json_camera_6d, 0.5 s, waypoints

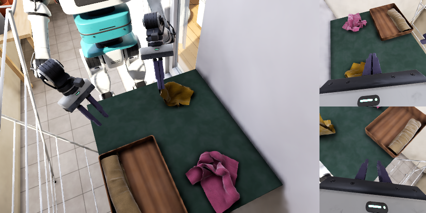R -239 51 797, 46 66 59, -51 74 -44, 34. L 6 -87 830, 13 95 27, -98 17 -13, 2. Base. Camera 784, -3 -57 -82
{"right": {"position": [-0.239, 0.051, 0.797], "rotation": [0.730, 0.101, -0.676, -0.506, 0.744, -0.436], "gripper": 0.034}, "left": {"position": [0.006, -0.087, 0.830], "rotation": [0.173, 0.250, -0.953, -0.976, 0.174, -0.131], "gripper": 0.002}, "base": [0.000, 0.000, 0.000]}

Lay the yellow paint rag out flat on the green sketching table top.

{"right": {"position": [-0.239, 0.051, 0.797], "rotation": [0.730, 0.101, -0.676, -0.506, 0.745, -0.435], "gripper": 0.034}, "left": {"position": [-0.099, -0.009, 0.898], "rotation": [0.139, 0.555, -0.820, -0.990, 0.085, -0.110], "gripper": 0.003}, "base": [0.000, 0.000, 0.000]}
